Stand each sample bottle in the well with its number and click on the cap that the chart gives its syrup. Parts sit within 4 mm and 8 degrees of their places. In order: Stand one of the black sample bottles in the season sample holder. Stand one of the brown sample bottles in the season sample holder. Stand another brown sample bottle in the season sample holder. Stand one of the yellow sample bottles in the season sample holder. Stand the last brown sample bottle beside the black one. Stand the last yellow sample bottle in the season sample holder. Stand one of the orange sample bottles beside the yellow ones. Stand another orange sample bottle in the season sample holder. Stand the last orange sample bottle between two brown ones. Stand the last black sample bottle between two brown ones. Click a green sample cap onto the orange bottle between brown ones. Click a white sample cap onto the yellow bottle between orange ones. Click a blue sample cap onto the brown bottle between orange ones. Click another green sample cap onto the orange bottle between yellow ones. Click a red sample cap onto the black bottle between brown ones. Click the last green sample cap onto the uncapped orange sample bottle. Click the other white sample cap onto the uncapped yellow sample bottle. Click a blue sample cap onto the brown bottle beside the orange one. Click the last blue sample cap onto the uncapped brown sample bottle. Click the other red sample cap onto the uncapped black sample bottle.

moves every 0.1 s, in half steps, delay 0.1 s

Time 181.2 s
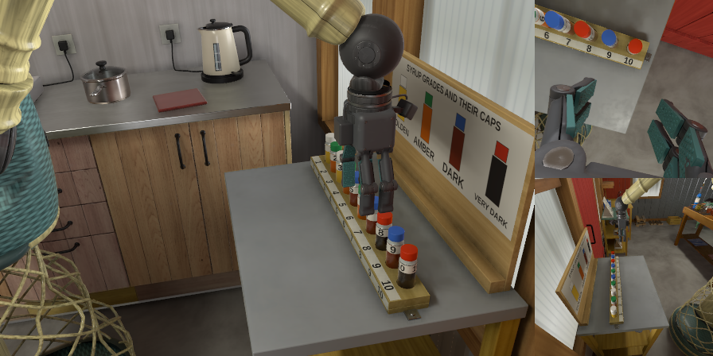C529 R529600412500600500515500401080e435475445

hold
hold
hold
hold
hold
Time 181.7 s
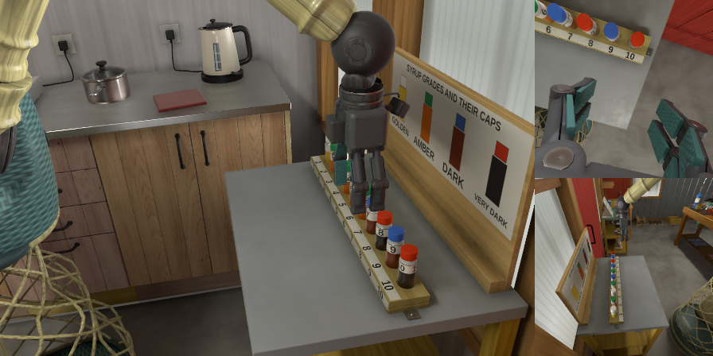C529 R528600412500600500515500401080e435474445

hold
hold
hold
hold
hold
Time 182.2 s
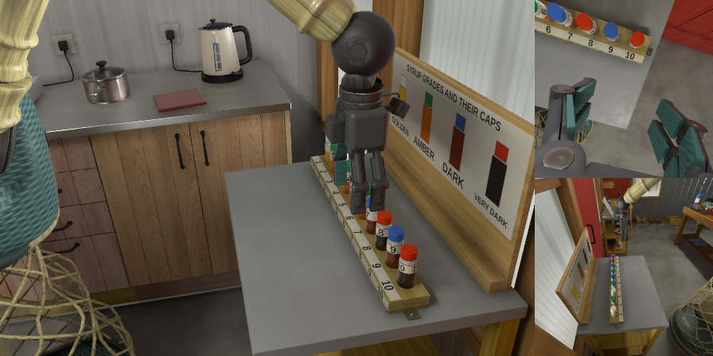C529 R528600412500600500515500401080e435474445

done
